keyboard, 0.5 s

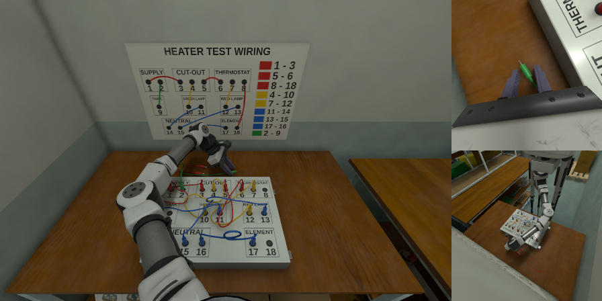R 23 593 592, 58 81 -13, -22 0 -98, 31. Base. Head 0 39. Camera 615, 0 63 78, 100 0 0

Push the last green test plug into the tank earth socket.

> d1 f5 x31
